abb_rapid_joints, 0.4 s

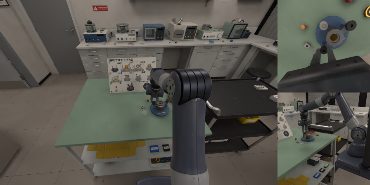R joints -8 41 68 -1 70 22, 581 72 97, 0 -1 -100, -23 -97 1, 23. Torso joints 474. Base. Head 3 40. Camera 26 157 649, 76 3 -65, 4 -100 0
MoveAbsJ [-8.2,41.4,68.3,-0.8,70.3,21.5], vmax, fine, tool0;
g_MoveTo 23.2;
Set_torso [473.8];
Set_base [0.0,0.0,0.0];
Set_head [2.5,40.3];

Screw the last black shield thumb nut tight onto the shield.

MoveAbsJ [-8.2,41.5,68.3,-0.4,70.3,76.5], vmax, fine, tool0;
g_MoveTo 19.7;
